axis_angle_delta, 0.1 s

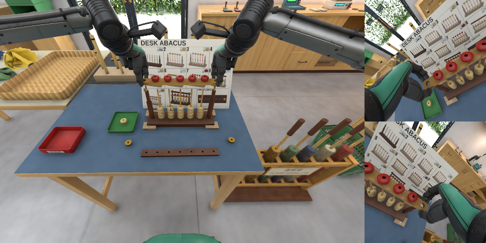R 595 -119 212, -1 0 -100, 100 0 -1, 23, tips 15 27 125, 24 66 125, 7 66 126, -10 42 56, -22 41 51. L 593 138 213, -1 0 -100, -100 -1 1, 23, tips 15 -28 124, 24 -66 125, 6 -66 126, -10 -43 56, -22 -42 51. Base. Camera 160 0 474, 67 0 -74, 0 -100 0

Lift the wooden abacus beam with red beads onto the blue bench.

right position: -2.1 0.0 0.4; gripper: 0.8; thumb: 0.1 1.5 -0.4; index: -0.1 -0.7 -0.2; middle: 0.0 -0.9 -0.3; ring: 0.0 0.0 0.0; little: 0.0 0.0 0.0
left position: -2.1 0.0 0.4; rotation: -0.69 0.06 0.72 0.7; gripper: 0.9; thumb: 0.1 -1.5 -0.4; index: -0.1 0.6 -0.2; middle: 0.0 0.8 -0.3; ring: 0.0 0.0 0.0; little: 0.0 0.0 0.0
base: 0.0 0.0 0.0
